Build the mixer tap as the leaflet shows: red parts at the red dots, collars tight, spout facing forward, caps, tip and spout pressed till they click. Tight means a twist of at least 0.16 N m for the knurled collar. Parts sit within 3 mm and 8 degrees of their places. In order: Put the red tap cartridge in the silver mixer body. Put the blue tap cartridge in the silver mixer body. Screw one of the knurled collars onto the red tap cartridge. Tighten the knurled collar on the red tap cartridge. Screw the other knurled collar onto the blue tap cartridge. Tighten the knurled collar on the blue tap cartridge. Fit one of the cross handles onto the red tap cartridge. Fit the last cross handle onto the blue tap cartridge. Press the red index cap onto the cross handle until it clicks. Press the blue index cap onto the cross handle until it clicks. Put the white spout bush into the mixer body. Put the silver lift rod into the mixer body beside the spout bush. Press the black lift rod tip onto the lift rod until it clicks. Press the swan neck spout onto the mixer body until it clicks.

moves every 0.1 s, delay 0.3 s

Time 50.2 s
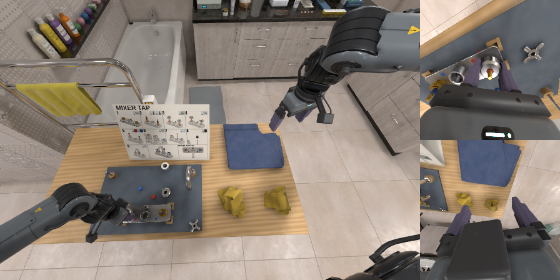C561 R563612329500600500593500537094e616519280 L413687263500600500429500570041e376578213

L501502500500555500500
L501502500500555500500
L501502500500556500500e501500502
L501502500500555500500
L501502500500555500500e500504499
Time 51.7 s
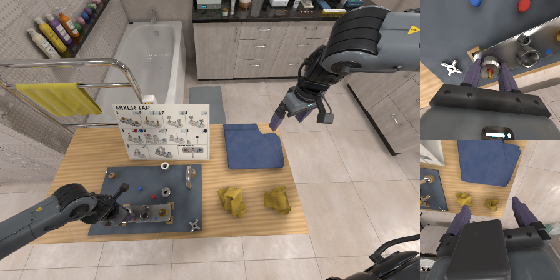C561 R563611329500600500593500537094e616519280 L413687262500600500572500431041e376574215

L501502501500555500500
L501502500500552500500
L501502500500532500500
L501502500500511500500
hold
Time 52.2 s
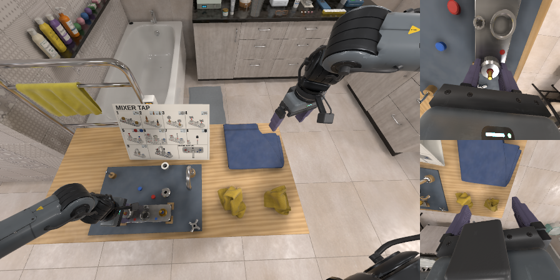C561 R563611329500600500593500537094e616519280 L413687263500600500478500402041e377572217

hold
L500500500
hold
hold
hold
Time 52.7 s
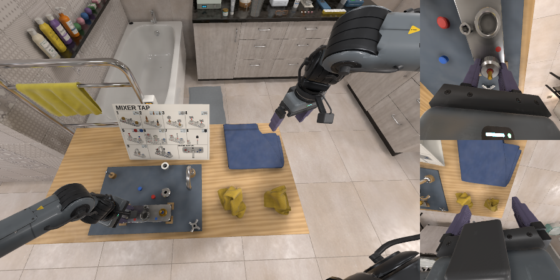C561 R563611329500600500593500537094e616519280 L413687263500600500469500405041e377571217

L501500500500500500513
hold
hold
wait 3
L499500500500498500500
L500501500500480500500
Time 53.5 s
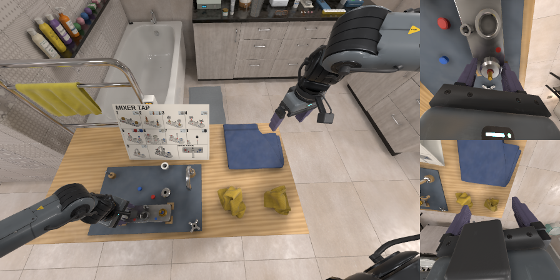C561 R564611328500600500594500535094e615519278 L412686264500600500468500405054e375571219

L500503500500458500500
L500502500500446500500
L500501500500443500500
L500500500500442500500e499507496
L500500500500442500500
L500500500500443500500
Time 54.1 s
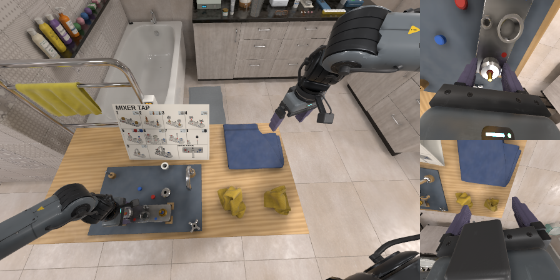C561 R564611328500600500594500535094e615519278 L412687264500600500531500405054e374575217

L500500500500443500500
L500500500500442500500e499505496
L500500500500442500500
L500500500500443501500
L500500500500443501500
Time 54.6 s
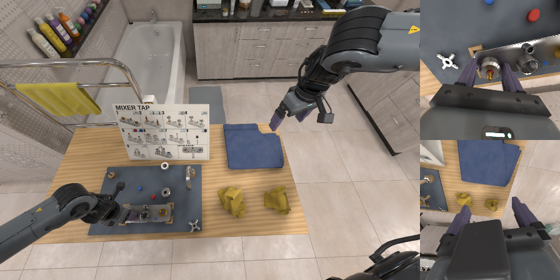C561 R563611329500600500593500537094e616519280 L413687263500600500599500487054e375579212

L500500500500443500500e500506497
L500500500500443500500
L501500501500443500500
L501501500500443500500e500506497
L500500500500442500500
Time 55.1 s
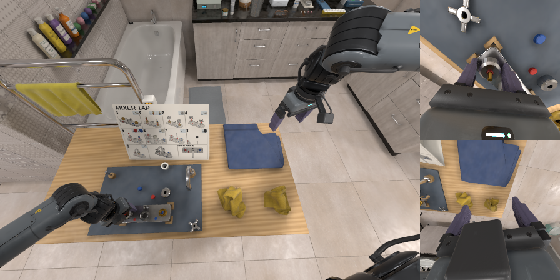C561 R564611328500600500594500535094e615519278 L412687264500600500558500582054e374583212

L500500500500442500500
L500500500500443500500e500503498
L500500500500443500500
L500500501500443500500
L500501499500443500500
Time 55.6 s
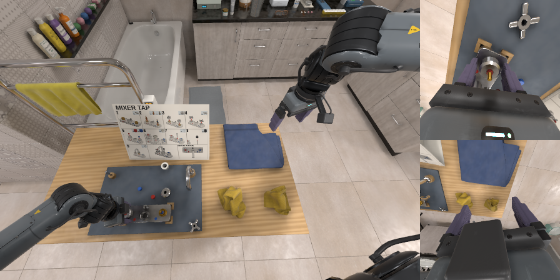C561 R564611328500600500594500535094e615519278 L412687264500600500453500588054e374586211

L500500500500443500500
L500500500500442500460e500503498
L500500500500442500460
L500500500500444500460
L500500500500463500500
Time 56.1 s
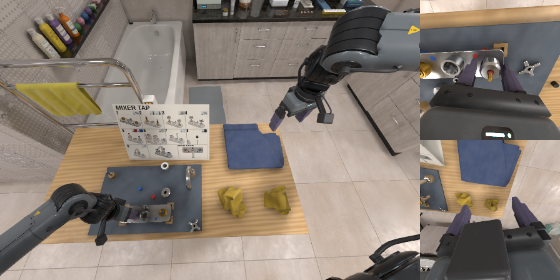C561 R563611329500600500593500537094e616519280 L413688263500600500400500496054e376590207

L500500500500486500460
L501499501500497500490
L500499501500500500490
L500499501500501500490
hold
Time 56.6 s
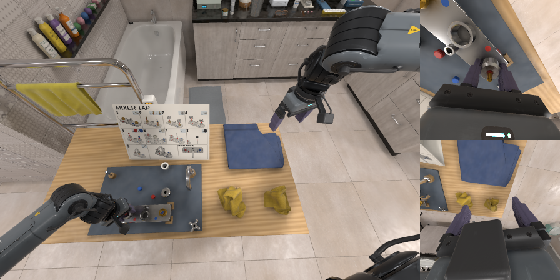C561 R563611329500600500593500537094e616519280 L413688262500600500424500435040e376592206

L500499501500500500500
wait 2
L501500501500523500500
L501500501500546500500e499494503
L501500501500554500500
L501500501500552500500
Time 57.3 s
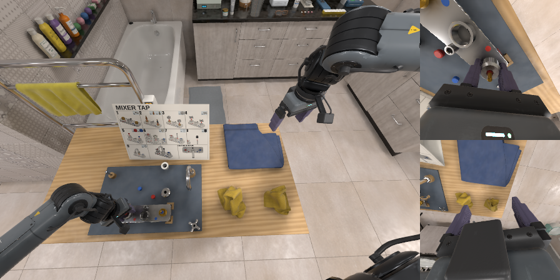C561 R563611329500600500593500537094e616519280 L413688262500600500421500439040e376591206

L501500501500540500500
L501500501500526500500
L501500501500520500500
L501499501500518500500e500496503
L501499501500518500500
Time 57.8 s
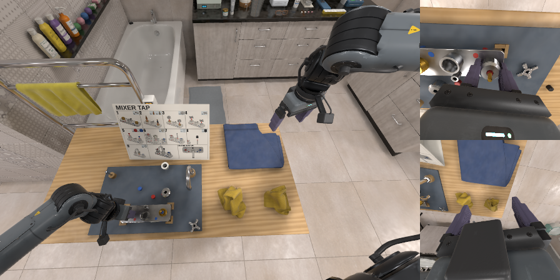C561 R563611329500600500593500537094e616519280 L413688262500600500402500520040e376589207

L501500501500521500500
L501500501500534500500
L501500501500548500500
L501500501500554500500e500492505
L501500501500552500500
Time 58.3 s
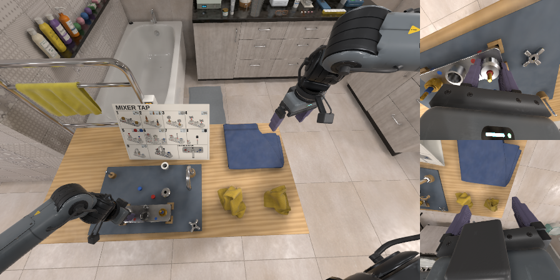C561 R563611329500600500593500537094e616519280 L413688262500600500417500556040e375588208

L501500501500539500500
L501500500500526500500
L501500500500520500500
L501500500500518500500
L501499500500518500500
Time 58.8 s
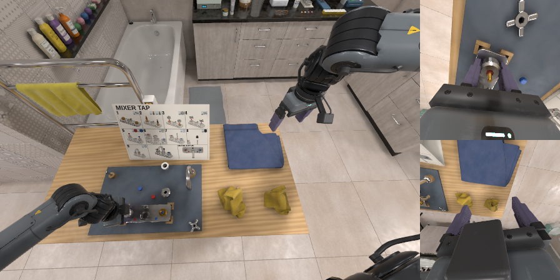C561 R563612329500600500593500537094e616519280 L413688263500600500488500599040e375585209

L501500500500521500500
L501500500500534500500
L501500500500545500500e501493506
L501500500500537500500
L501500500500525500500
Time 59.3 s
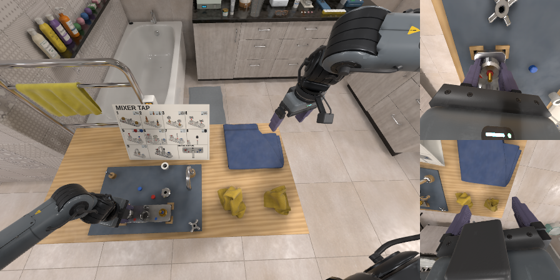C561 R564611328500600500594500535094e615519278 L412687264500600500530500595040e374584212

L501500500500519500500
L501500500500518500500
L501500500500518500500
L501500500500520500500
L501500500500533500500
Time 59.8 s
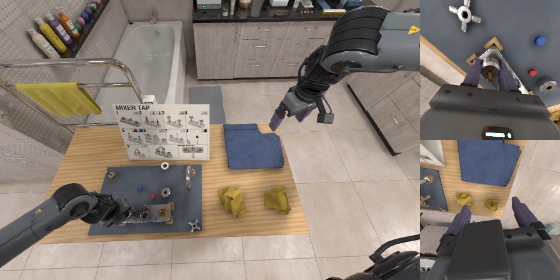C561 R563611329500600500593500537094e616519280 L413688263500600500576500565040e375582211

L501500500500547500500e500492504
L501500500500553500500
L501500500500552500500
L501500500500539500500
L501500500500525500500
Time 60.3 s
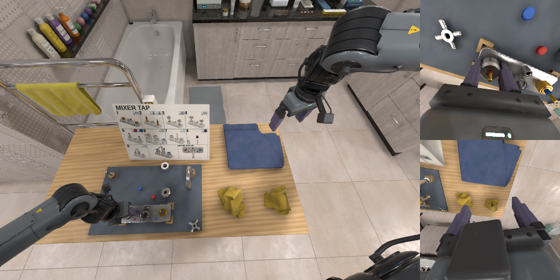C561 R563611329500600500593500537094e616519280 L413688263500600500600500506040e376579213

L501500500500519500500
L500500500500518500500
L500500500500518500500
L500500500500520500500e501494504
L500500500500533500500
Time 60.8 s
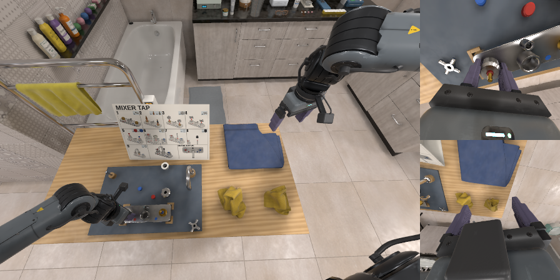C561 R564611328500600500594500535094e615519278 L412687264500600500585500447040e374578216

L500500500500547500500
L500500500500553500500
L500500500500551500500
L500500500500536500500
L500500500500520500500e500494502
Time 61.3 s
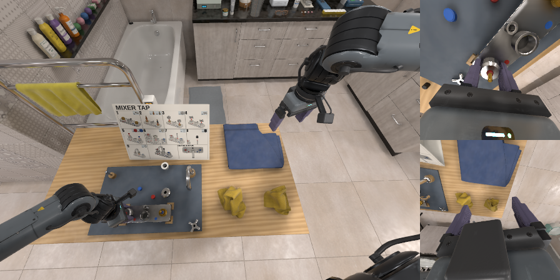C561 R563611329500600500593500537094e616519280 L413688263500600500537500407040e376575216

L500500500500512500500
L500500500500511500500
L500500500500511500500
L500500500500510500500
L500500500500506500500
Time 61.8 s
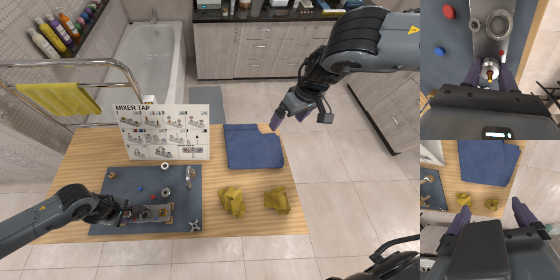C561 R564611328500600500594500535094e615519278 L412688264500600500484500401040e375572219

hold
hold
hold
hold
hold
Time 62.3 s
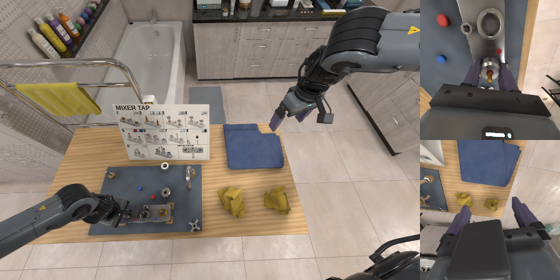C561 R564611328500600500594500535094e615519278 L412688264500600500473500404040e375572219

hold
hold
L500500500500500500514
hold
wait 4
L500500500500487500500
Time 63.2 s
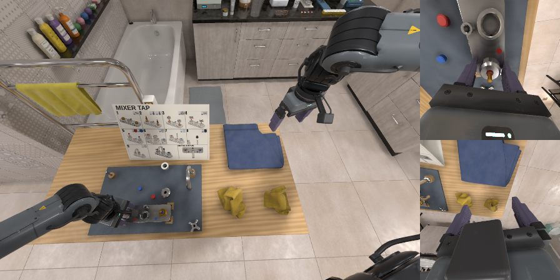C561 R564611328500600500594500535094e615519278 L412688264500600500473500404054e375572219

L500500500500464500500
L500500500500448500500
L500500499500443500500e498505495
L500500500500443500500
L500500500500443500500
L500500500500443500500
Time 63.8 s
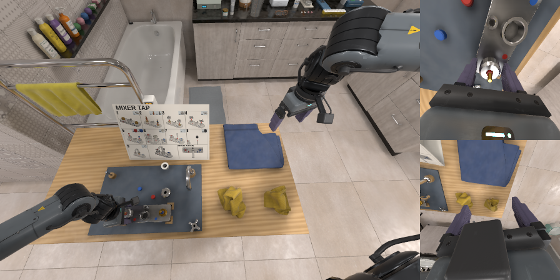C561 R563612329500600500593500537094e616519280 L413688262500600500542500409054e376575215

L500500500500443500500
L500500500500444501500
L500500500500444501500e500505498
L500500500500443500500
L500500500500443500500
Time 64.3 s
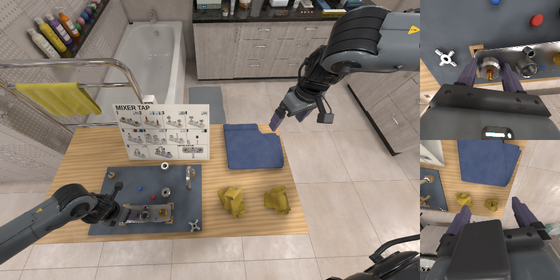C561 R564611328500600500594500535094e615519278 L412687264500600500600500494054e374580214

L500500500500443500500
L500500500500443500500e500506497
L500500500500443500500
L501500500500443500500
L501500500500443500500e500504498
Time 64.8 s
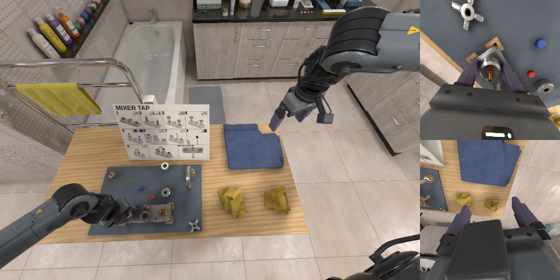C561 R563612329500600500593500537094e616519280 L413688262500600500550500587054e375584210

L500500500500444500500
L500500500500444500500
L500501500500443500500
L500500501500443500500e501504499
L500500500500443500500
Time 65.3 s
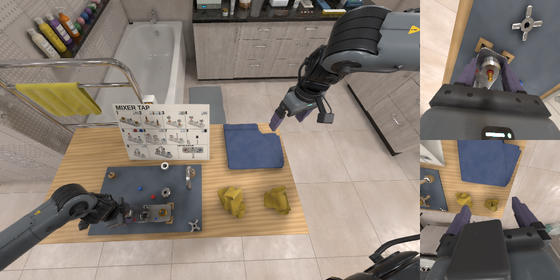C561 R564611328500600500594500535094e615519278 L412687264500600500448500585054e374586210

L500500500500443500500
L500500499500443500500
L499500500500443500460e500504498
L499500500500443500460
L500500501500456500460
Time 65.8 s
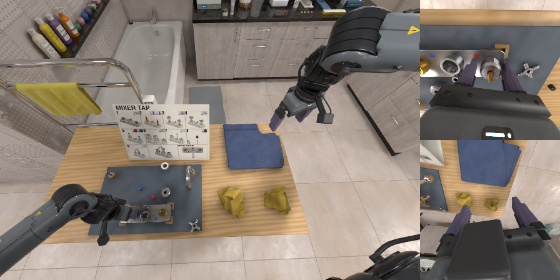C561 R563612329500600500593500537094e616519280 L413688262500600500400500491054e376590206

L501500500500479500500
hold
L500500500500500500460
L500500500500501500490
L500500500500500500490
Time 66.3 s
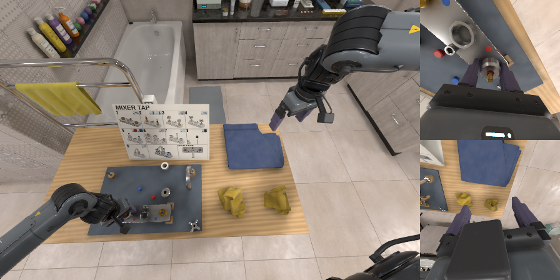C561 R564614328500600500593500536094e615522278 L413690263500600500424500435041e375594207

L500500500500500500490
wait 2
L500500500500523500500
L500500500500547499500e499493502
L500500500500554500500
L500500500500554500500
L501500500500554500500
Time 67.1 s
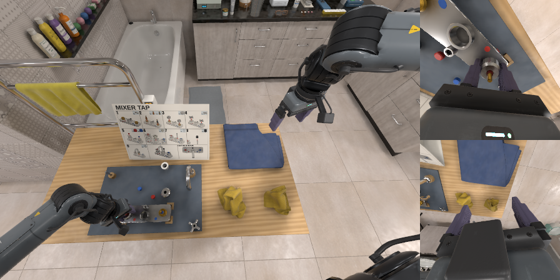C561 R565611329500600500593500536094e617519279 L414688264500600500410500456041e376590208

L501500500500554500500
L501500500500554500500e500493505
L501500500500555500500
L501500500500555500500
L501500500500554500500
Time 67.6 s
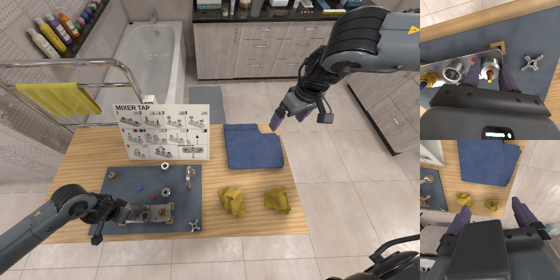C561 R564611328500600500594500535094e615519278 L412688264500600500417500555041e374587210

L501500500500554500500e500493504
L501500500500555500500
L501500500500555500500
L501500500500554500500e500492505
L501500499500554500500
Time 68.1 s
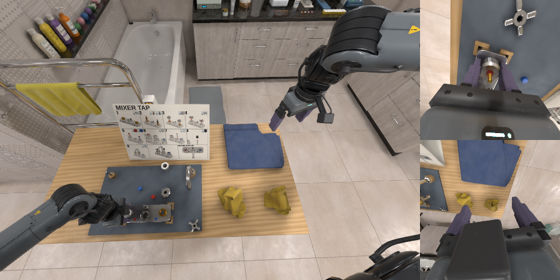C561 R564611328500600500594500535094e615518278 L412688264500600500506500600041e374584211

L501500499500555500500
L501500499500555500500
L501500499500554500500
L501500499500554500500e501493505
L501500499500554500500
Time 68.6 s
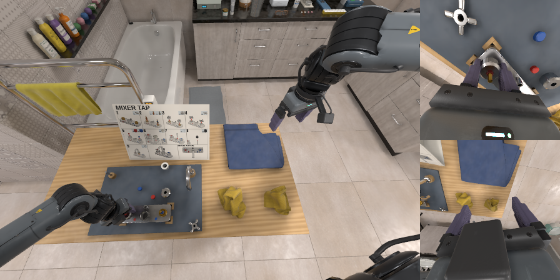C561 R564611328500600500594500535094e615519278 L412688264500600500589500545041e374581214

L501500499500554500500
L500500499500554500500e501491505
L500500499500554500500
L500500499500554500500
L500500499500555500500
